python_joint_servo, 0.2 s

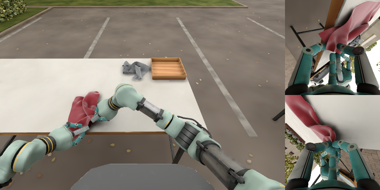R joints 50 -3 -57 83 80 -84 -117, 481 223 864, 7 67 -74, -89 -30 -35, 2, tips 0 -9 144, 6 4 144, -8 5 145. L joints -12 55 -8 133 -160 55 73, 427 279 847, 72 -34 -60, 60 75 29, 26, tips 0 21 147, 18 -10 147, -18 -10 147. Torso joints 360. Base. Head 0 45. Camera 106 3 1397, 71 0 -71, 0 -100 0
right.servo_j([0.870, -0.061, -1.001, 1.443, 1.399, -1.470, -2.045])
right.gripper.move(0.002)
right.move_thumb(0.000, -0.009, 0.144)
right.move_index(0.006, 0.004, 0.144)
right.move_middle(-0.008, 0.005, 0.145)
left.servo_j([-0.216, 0.965, -0.145, 2.329, -2.785, 0.960, 1.270])
left.gripper.move(0.026)
left.move_thumb(0.000, 0.021, 0.147)
left.move_index(0.018, -0.010, 0.147)
left.move_middle(-0.018, -0.010, 0.147)
torso.move(0.360)
base.move(0.000, 0.000, 0.000)
head.move(0.002, 0.784)

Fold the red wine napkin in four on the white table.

right.gripper.move(0.000)
right.move_thumb(0.000, 0.000, 0.139)
right.move_index(-0.005, -0.003, 0.136)
right.move_middle(0.006, -0.003, 0.135)
left.servo_j([-0.234, 0.964, -0.137, 2.329, -2.785, 0.948, 1.269])
left.gripper.move(0.013)
left.move_thumb(0.000, 0.014, 0.144)
left.move_index(0.010, -0.005, 0.143)
left.move_middle(-0.009, -0.005, 0.143)
head.move(0.003, 0.784)
